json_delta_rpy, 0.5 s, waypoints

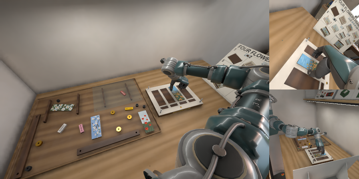R 333 -571 61, -1 0 -100, -36 -93 0, 54, tips 15 12 124, 24 82 125, 6 81 125, -10 41 60, -22 40 54. Base. Head -38 46. Camera 115 -56 560, 55 -42 -72, -61 -79 0

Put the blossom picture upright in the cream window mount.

{"arm": {"position": {"x": 44.0, "y": 79.9, "z": 45.2}, "rotation": {"roll": 0.3, "pitch": -0.1, "yaw": 29.5}, "grip": 0.66, "thumb": {"thumb_x": 0.0, "thumb_y": -4.6, "thumb_z": 0.0}, "index": {"index_x": 0.0, "index_y": 4.6, "index_z": 0.0}, "middle": {"middle_x": 0.0, "middle_y": 4.7, "middle_z": 0.0}, "ring": {"ring_x": 0.1, "ring_y": -0.1, "ring_z": 4.9}, "little": {"little_x": 1.0, "little_y": -2.2, "little_z": 3.0}}, "base": {"forward": 0.0, "left": 0.1, "turn_left": 0.0}}
